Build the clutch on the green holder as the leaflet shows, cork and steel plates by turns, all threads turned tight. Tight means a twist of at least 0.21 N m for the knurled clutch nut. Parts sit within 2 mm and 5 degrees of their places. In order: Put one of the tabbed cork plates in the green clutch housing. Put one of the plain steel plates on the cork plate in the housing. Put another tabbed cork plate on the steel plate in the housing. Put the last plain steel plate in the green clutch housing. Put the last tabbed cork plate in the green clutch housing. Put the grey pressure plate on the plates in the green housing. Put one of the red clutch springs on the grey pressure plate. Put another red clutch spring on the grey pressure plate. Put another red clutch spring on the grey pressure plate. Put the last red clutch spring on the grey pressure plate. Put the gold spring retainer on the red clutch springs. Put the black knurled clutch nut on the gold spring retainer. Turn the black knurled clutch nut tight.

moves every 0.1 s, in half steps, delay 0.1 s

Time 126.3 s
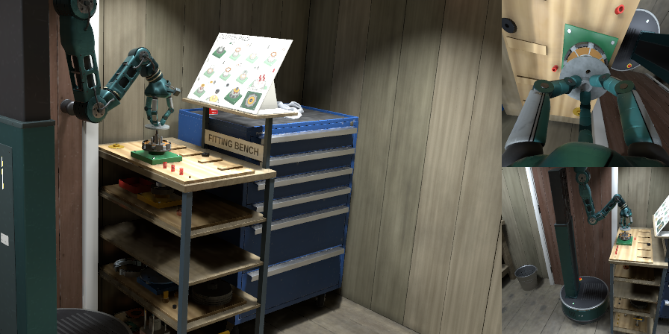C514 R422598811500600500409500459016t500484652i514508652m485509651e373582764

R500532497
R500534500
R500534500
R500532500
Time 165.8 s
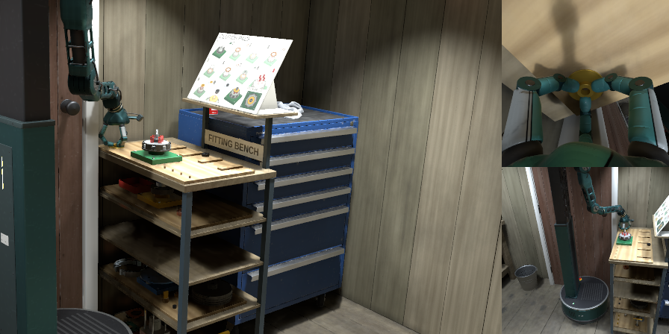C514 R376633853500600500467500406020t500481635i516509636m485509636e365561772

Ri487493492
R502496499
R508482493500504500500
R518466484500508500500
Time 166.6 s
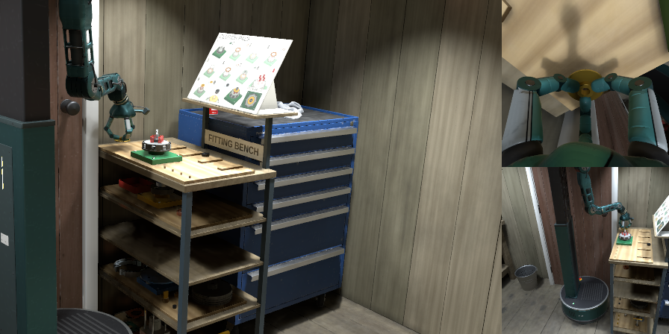C514 R385623845499600500455500411020t500481635i516509636m485509636e366562765

R571448436499532498500
R571448436499532498500
R571448436499532498500
R571448436499532498500
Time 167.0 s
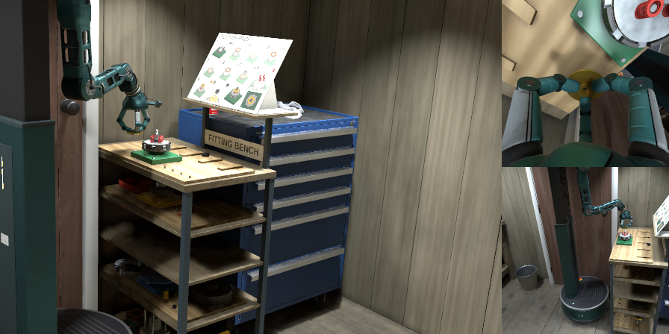C514 R400613832499600501436500423020t500481635i516509636m485509636e365563757

R571450438497530500500
R571456438497530500500
R563470445499528498500
R556484451499526498500
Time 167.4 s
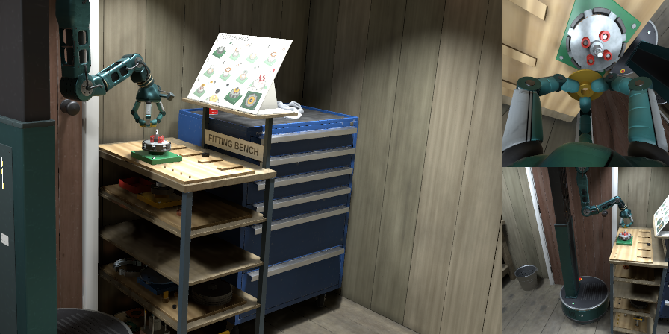C514 R414603818499600501421500439020t500481635i516509636m485509636e365563755

R544496462499520498500
R530502474499514498500
R517504486
R506504495
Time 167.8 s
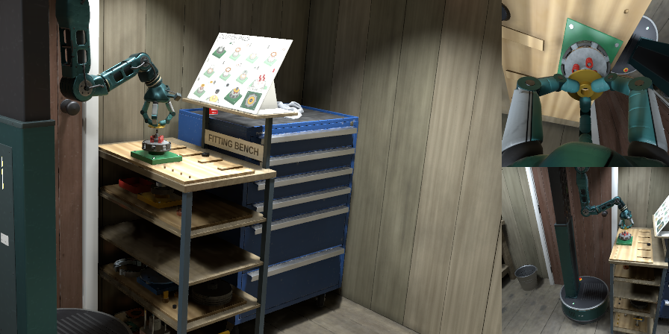C514 R422602811500600500413500450020t500481635i516509636m485509636e365563754

hold
hold
hold
R500514500
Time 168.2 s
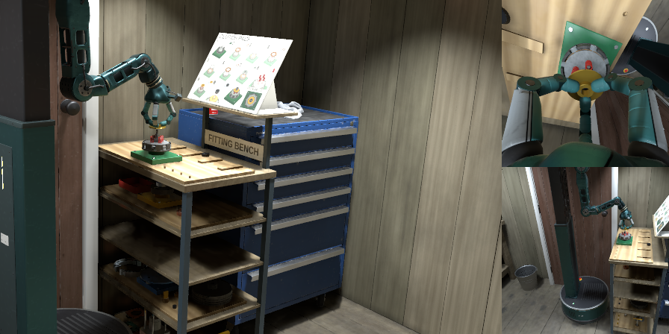C514 R422603811500600500413500450020t500481635i516509636m485509636e365563754

R498530501
R498538501
R498534501
R500524500t500507496i487493490
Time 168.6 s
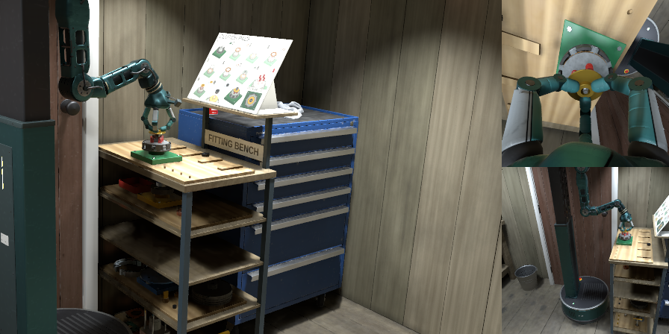C514 R422608811500600500413500450020t500481635i516509636m485509636e364563753

R500512500
R500504500
hold
hold
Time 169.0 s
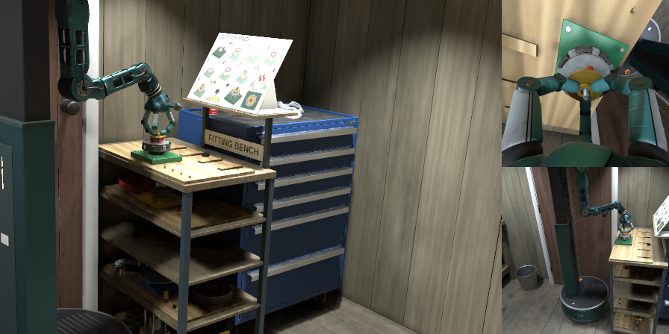C514 R422611811500600500413500450020t500481635i516509636m485509636e364563753

Rt500504498i493496496m507496496
Rt500501500i499500500m501500500
Rt500499500i501500500m499500500
Rt500498500i501501500m499501500
Rt500498500i502501500m498501500
R500500500t500497500i502501500m498501500
Rt500494500i505503500m493504500
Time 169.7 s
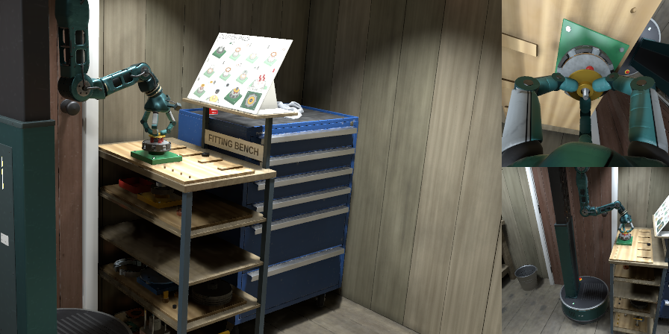C514 R422611811500600500413500450025t500479636i518511636m483510636e364563753

Rt500496500i506503500m493504500
Ri504502500m495503500
Rt500499500i501501500m499501500
hold
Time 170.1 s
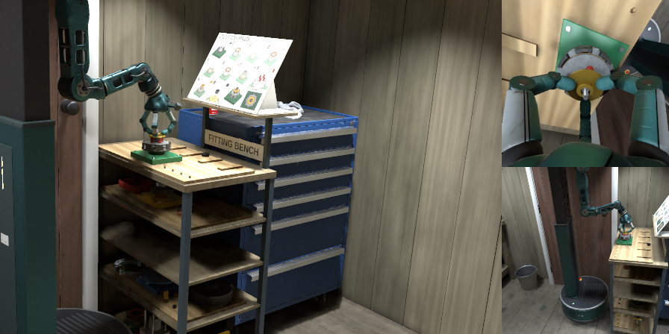C514 R422611811500600500413500450037t500474636i523513636m477514636e364563753

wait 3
R500478500
R500460500
R500456500
R500466500
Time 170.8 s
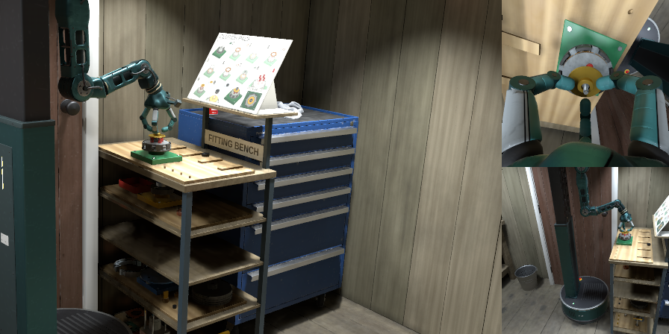C514 R422607811500600500413500450036t500474636i523513636m477513636e364563753

R500478500
hold
R500498500
hold
